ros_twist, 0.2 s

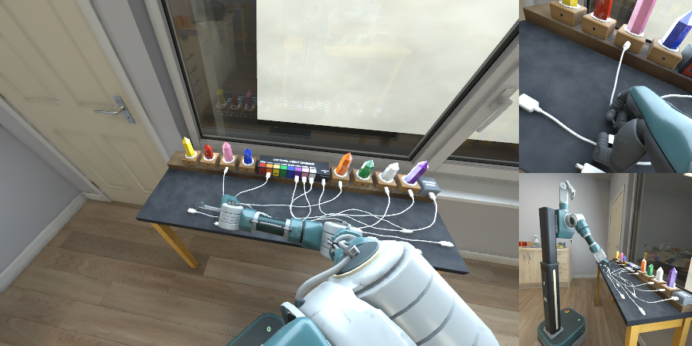R 540 -147 -3, 25 26 -93, 75 -66 2, 10, tips 18 29 107, 18 65 108, 7 44 74, -10 40 66, -21 39 60. Base. Head -35 48. Camera 117 -48 694, 55 -38 -75, -57 -82 0

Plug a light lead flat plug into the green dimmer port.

twist: {linear: {x: -0.018, y: -0.017, z: 0.002}, angular: {x: 0.19, y: -0.17, z: 0.00}}
gripper: {position: 0.010}
thumb: {thumb_x: -0.006, thumb_y: -0.001, thumb_z: 0.001}
index: {index_x: 0.000, index_y: 0.000, index_z: 0.000}
middle: {middle_x: 0.000, middle_y: 0.000, middle_z: 0.000}
ring: {ring_x: 0.000, ring_y: 0.000, ring_z: 0.000}
little: {little_x: 0.000, little_y: 0.000, little_z: 0.000}
cmd_vel: {linear: {x: 0.000, y: 0.000}, angular: {z: 0.00}}
head: {pan: 0.00, tilt: 0.00}
